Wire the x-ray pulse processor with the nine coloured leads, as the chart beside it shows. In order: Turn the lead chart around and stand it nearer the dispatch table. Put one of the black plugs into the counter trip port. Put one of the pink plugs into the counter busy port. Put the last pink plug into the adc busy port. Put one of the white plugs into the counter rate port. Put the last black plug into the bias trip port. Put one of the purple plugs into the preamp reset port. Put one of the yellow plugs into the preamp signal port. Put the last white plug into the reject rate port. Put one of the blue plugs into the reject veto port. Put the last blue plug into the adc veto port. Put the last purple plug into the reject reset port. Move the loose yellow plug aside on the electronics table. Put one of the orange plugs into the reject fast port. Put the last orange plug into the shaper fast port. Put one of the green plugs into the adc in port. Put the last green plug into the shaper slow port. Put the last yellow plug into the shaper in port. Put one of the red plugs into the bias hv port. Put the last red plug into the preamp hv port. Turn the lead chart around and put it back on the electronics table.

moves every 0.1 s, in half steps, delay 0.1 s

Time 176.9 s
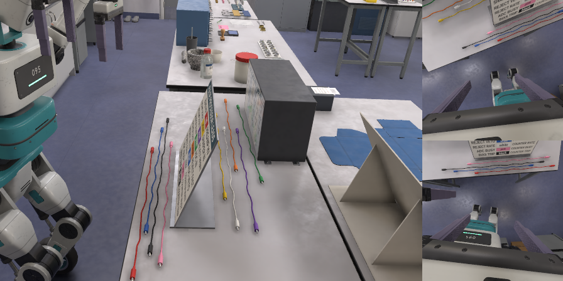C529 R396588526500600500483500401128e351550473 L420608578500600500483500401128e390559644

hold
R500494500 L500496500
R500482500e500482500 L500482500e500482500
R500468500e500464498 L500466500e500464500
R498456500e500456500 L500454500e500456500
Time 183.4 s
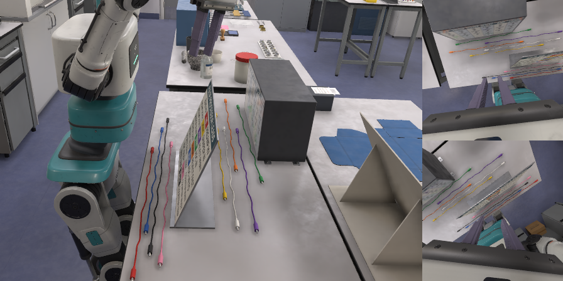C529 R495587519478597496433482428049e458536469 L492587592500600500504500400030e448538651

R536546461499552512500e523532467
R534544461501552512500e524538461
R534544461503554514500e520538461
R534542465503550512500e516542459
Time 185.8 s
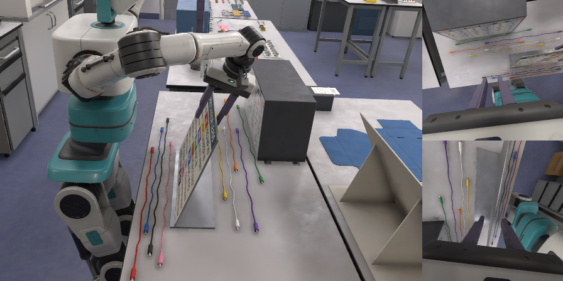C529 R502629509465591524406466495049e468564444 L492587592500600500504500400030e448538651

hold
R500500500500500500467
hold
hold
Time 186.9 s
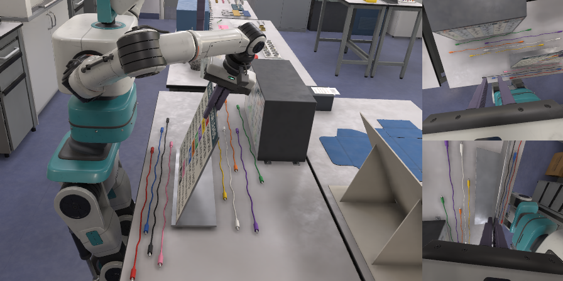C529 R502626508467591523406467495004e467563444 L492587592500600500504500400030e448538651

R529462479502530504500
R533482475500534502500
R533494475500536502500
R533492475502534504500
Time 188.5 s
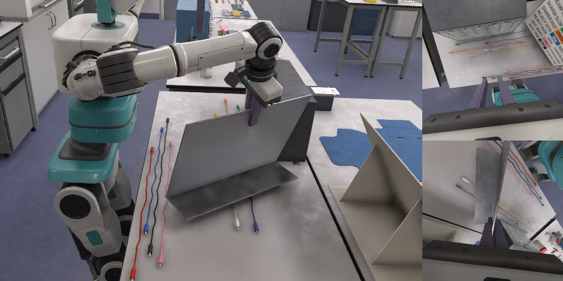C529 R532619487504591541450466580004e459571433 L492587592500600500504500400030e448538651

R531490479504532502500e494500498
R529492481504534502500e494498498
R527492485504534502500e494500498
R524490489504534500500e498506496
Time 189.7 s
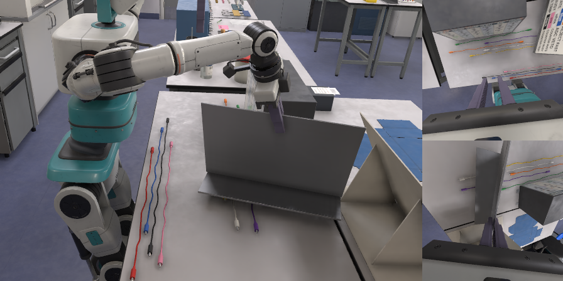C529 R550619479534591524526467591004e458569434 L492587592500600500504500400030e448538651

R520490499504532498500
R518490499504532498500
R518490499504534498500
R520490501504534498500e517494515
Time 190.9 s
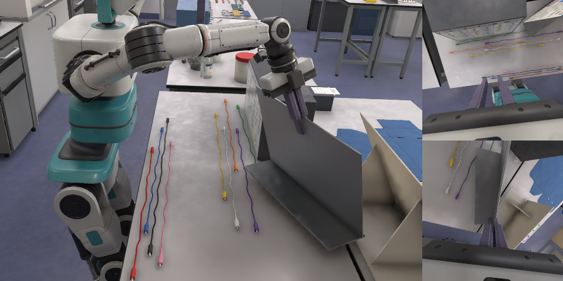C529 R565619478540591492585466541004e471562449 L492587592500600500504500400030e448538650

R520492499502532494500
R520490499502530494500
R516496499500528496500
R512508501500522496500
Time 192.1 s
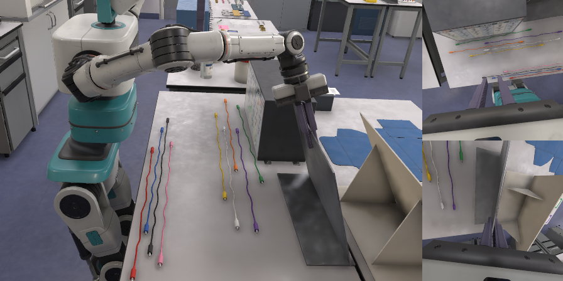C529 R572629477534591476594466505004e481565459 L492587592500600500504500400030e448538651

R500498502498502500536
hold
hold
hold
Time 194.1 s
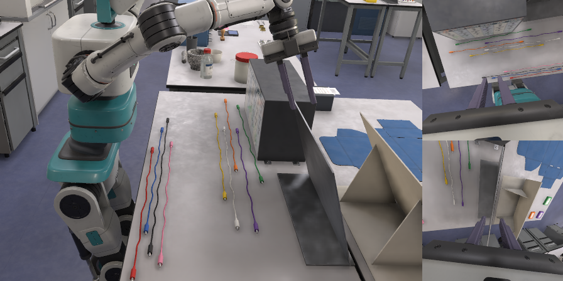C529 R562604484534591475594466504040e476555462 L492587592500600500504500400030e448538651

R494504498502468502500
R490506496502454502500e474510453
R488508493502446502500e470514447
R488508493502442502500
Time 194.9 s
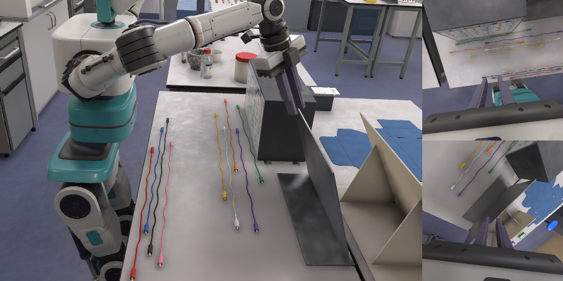C529 R558607482539592505568467566019e467562444 L492587592500600500504500400030e448538651

R488508493500440502500
R488508493500440502500
R486510493500440504500
R488508495500440502500
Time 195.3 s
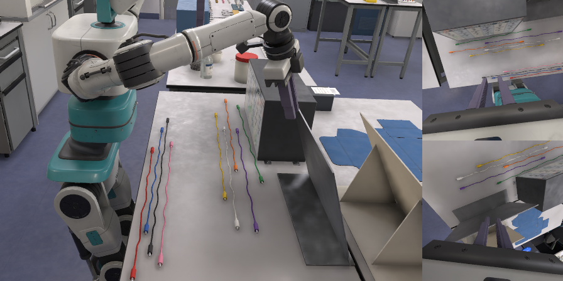C529 R555609480531593521532468589019e467568440 L492587592500600500504500400030e448538651

R488508495498440502500
R488508495498440502500
R488508495498440502500e523502521
R488508493498442502500
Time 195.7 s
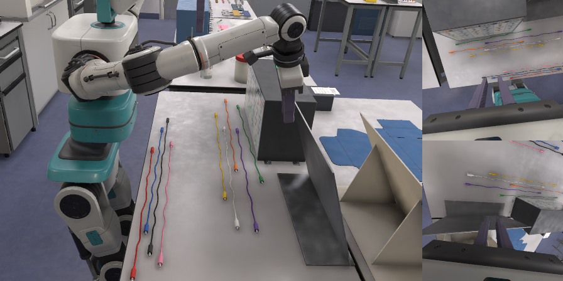C529 R552611479517593532490469595019e470571442 L492587592500600500504500400030e448538651

R486508493498440502500
R478514491496440502500
R467522485494442502500
R443538474488444503500
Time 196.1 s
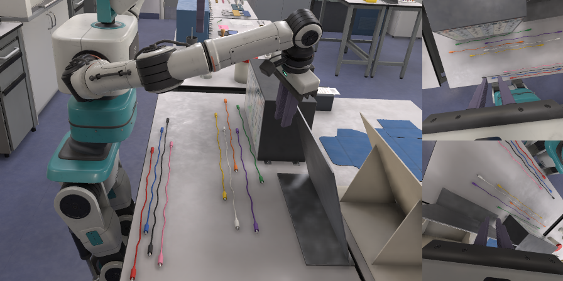C529 R548613477500594534449471581019e476572447 L492587592500600500504500400030e448538651

R420554461484446505500
R406562454482452505500
R400564452480458503500e437522437
R400566454480462501500e432524441
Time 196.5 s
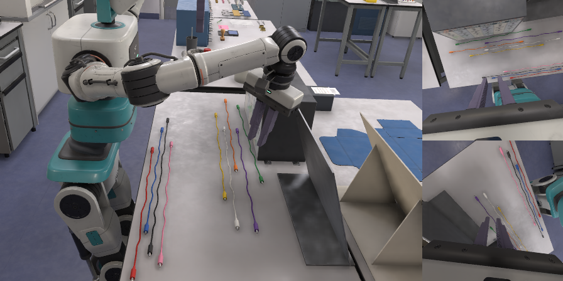C529 R530625469487597519422478559019e470577439 L492587592500600500504500400030e448538651

R400564454482462501500e428532445
R402564454482462499500
R402564454480464499500
R402564456480466497500
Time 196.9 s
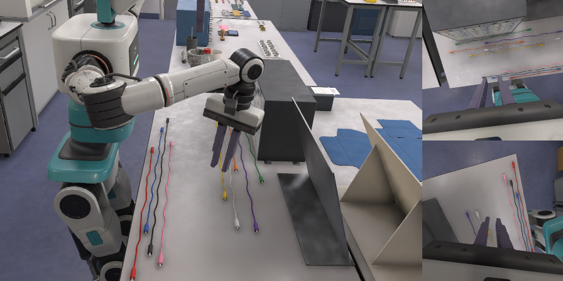C529 R508640458486599500408487536019e454584426 L492587592500600500504500400030e448538651

R404564456482466495500
R404564456482466495500
R406562456482466495500
R412560458484468493500
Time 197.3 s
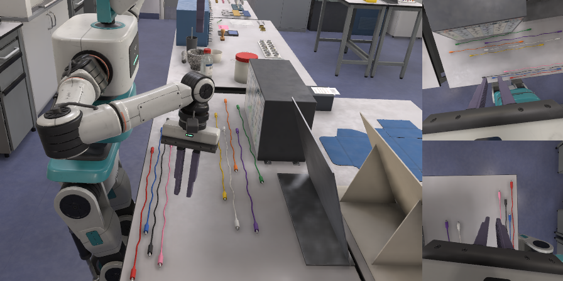C529 R487654448493598482401495512019e434596418 L492587592500600500504500400030e448538651

R422560463488472493500
R443552472490480496500
R467540479494488498500
R486522489
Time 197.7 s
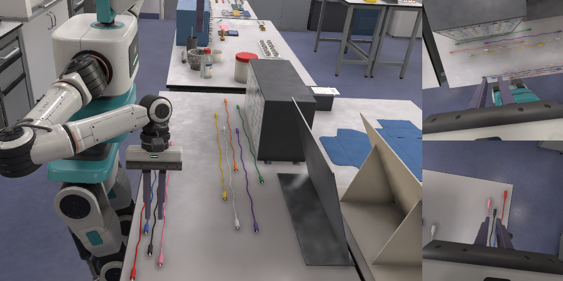C529 R472666441502596473400500493019e409608419 L491587592500600500504500400030e448538651

R496508498
hold
R500500500
R500504498
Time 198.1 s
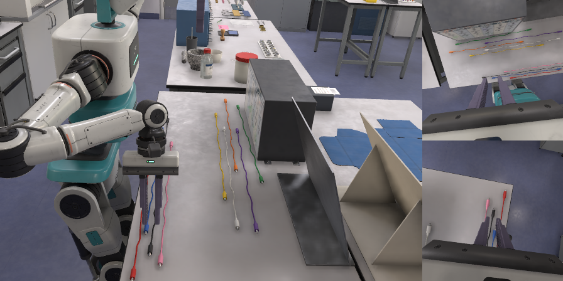C529 R471668440502596473400500492019e405609420 L492587592500600500504500400030e448538651

R500524492
R499546486500502500500
R499558482
R499562480500502500500e490500502
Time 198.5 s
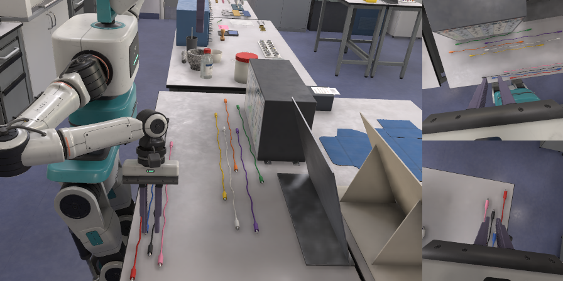C529 R471675438501596473400500493019e404609420 L492587592500600500504500400030e448538651

R501552484e496506502
R502534490e498502500
R500516496500500498500
hold
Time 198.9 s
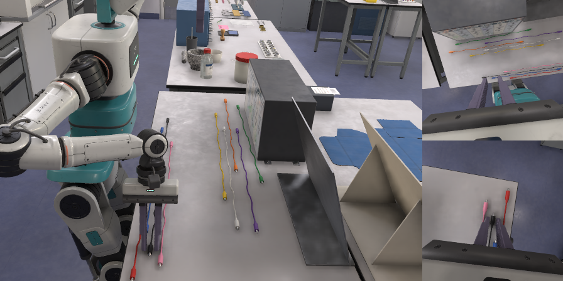C529 R471685434501596473400500494019e403609420 L492587592500600500504500400030e448538651

R500502500
R500502500500500500481
hold
hold
hold
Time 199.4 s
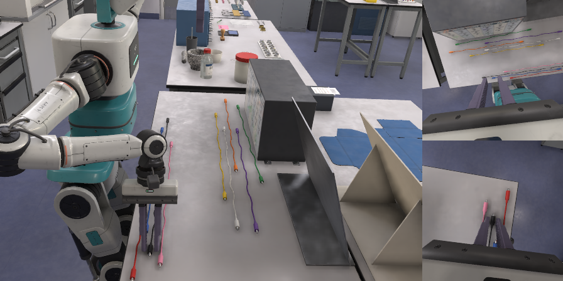C529 R471685434502596472400500494015e403609420 L492587592500600500504500400030e448538651

hold
hold
R504472506
R512442511
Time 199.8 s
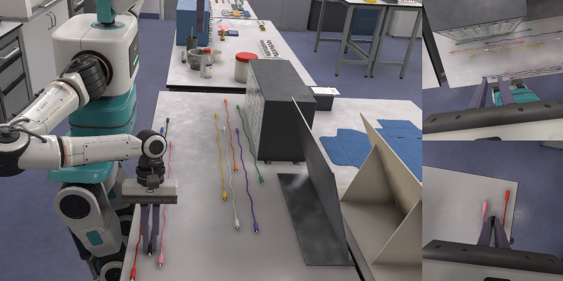C529 R471684435502596473400500494010e403609420 L492587592500600500504500400030e448538651

R538424500
R567416485
R579412477
R579410477
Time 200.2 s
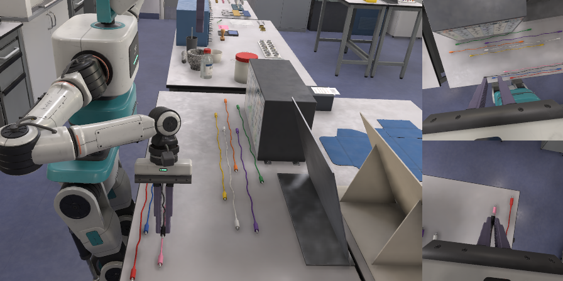C529 R481667434502596473400500494010e411607418 L492587592500600500504500400030e448538650

R577406479498500500500
R575404479
R573404479
R571404479e570454513
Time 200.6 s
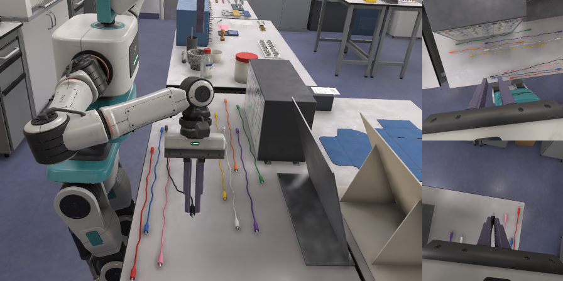C529 R498646429501596473400500494010e428599417 L492587592500600500504500400030e448538650

R571402479e567448517
R571402479e567446523
R569408481e563444529
R563414483e559438535
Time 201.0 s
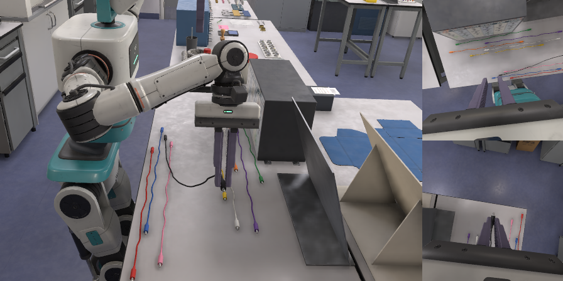C529 R514625425501596474400500494010e444588421 L492587592500600500504500400030e448538651

R549430484e545448532
R534454493e529464523
R521488523498490498500e511476513
R512516555498480498500e500492502
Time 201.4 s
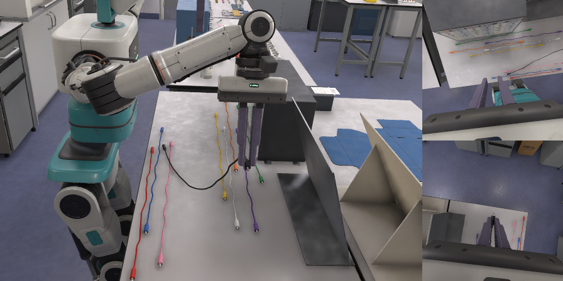C529 R523611423502596473400500493010e454577428 L492587592500600500504500400030e448538651

R508532584500472500500e502502500
R510538603502466500500e510502504
R509542612502464500500
R509544616502462500500
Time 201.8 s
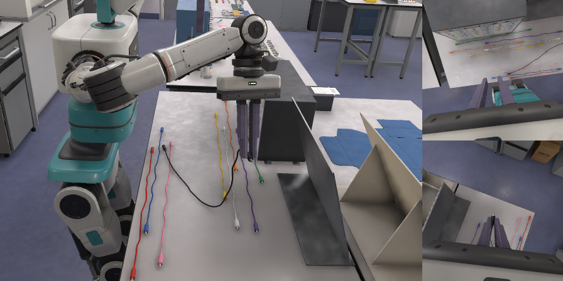C529 R526618443509596473404500471010e455576429 L492587592500600500504500400030e448538651

R511542617502462500500
R511544617502462502500
R511544617502462500500e541492530
R511542617502462500500e541488534
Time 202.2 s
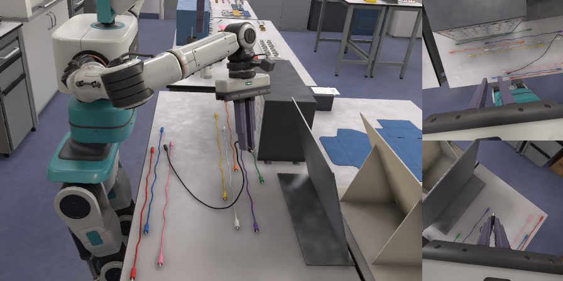C529 R528628468515596476417499444010e462576433 L492587592500600500504500400030e448538650

R511542617502462500500e546490540
R511544617502462500500e550496546
R511542617502460500500
R511542617502460500500
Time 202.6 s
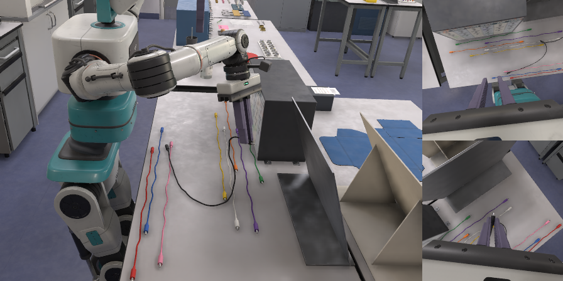C529 R530637494521596482436499423010e472573442 L492587592500600500504500400030e448538651

R511542617502462500500
R511542617502462500500
R513542617502462500500
R513542617502462498500
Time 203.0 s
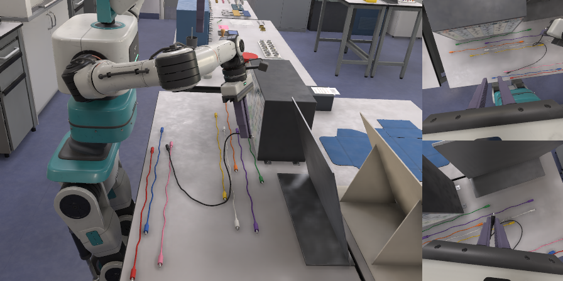C529 R532647520525596489462499408010e484575457 L492587592500600500504500400030e448538650

R513542617502460498500
R511542615502460498500
R513542607500464498500
R516540593500470500500
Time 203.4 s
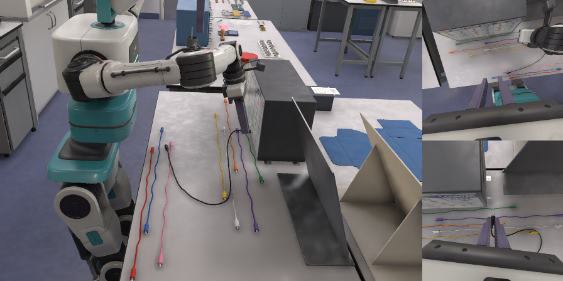C529 R534656546527596497490499400010e494580474 L492587592500600500504500400030e448538650

R519538565502480500500
R520534539502488498500
R513520517502494498500
R506506504
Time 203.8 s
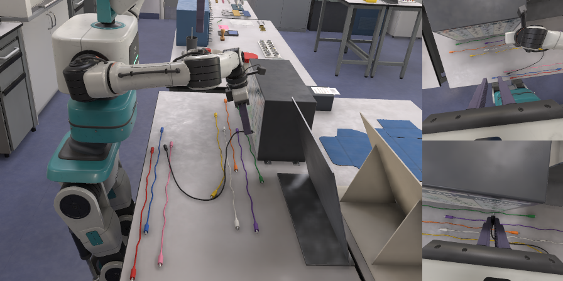C529 R538664559527596501504500400010e497586487 L492587592500600500504500400030e448538650

hold
hold
hold
hold
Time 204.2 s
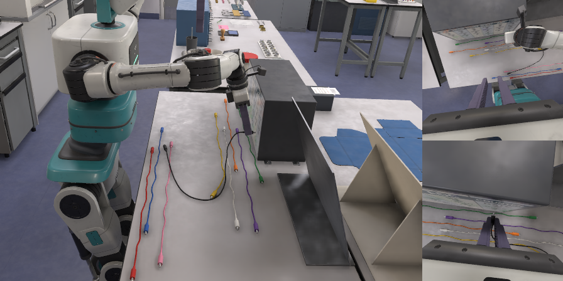C529 R538665559528596502505500400010e498587487 L492587592500600500504500400030e448538651

hold
hold
R506500500
R512500499
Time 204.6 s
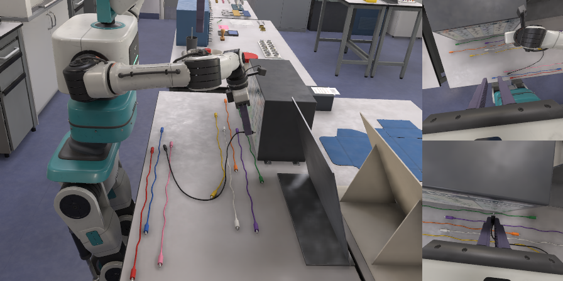C529 R539664559528596502504500400010e498587487 L492587592500600500504500400030e448538651

R516500501
R520500501
R522500501
R528500499
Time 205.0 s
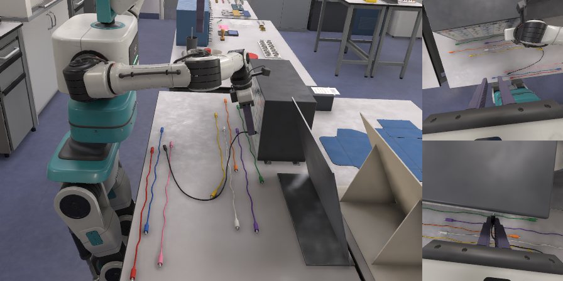C529 R541665559526596502505501400010e498588488 L491587592500600500504500400030e448538651

R528500499
R528500499
R514498499
R508498498500500494500
